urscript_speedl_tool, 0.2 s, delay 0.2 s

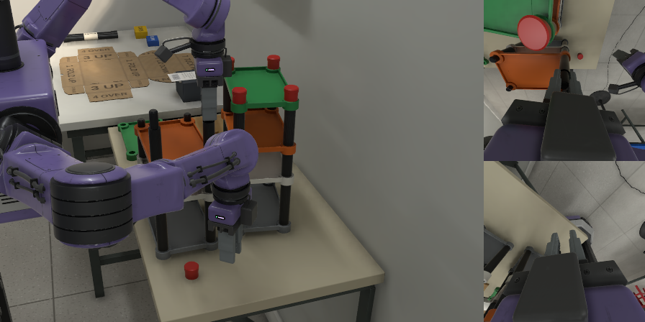R -14 670 855, 0 100 0, -36 0 -93, 22. L -62 478 1066, 0 100 0, 14 0 -99, 17. Base. Camera 821, 1 49 87, 100 -1 0

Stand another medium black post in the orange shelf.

speedl(in_tool([0.000, 0.000, 0.000, 0.00, 0.00, 0.00]), a=5) # right
rq_move(196) # right
speedl(in_tool([0.000, 0.000, 0.000, 0.01, 0.00, 0.00]), a=5) # left
rq_move(152) # left
set_base([0.000, 0.000, 0.00])
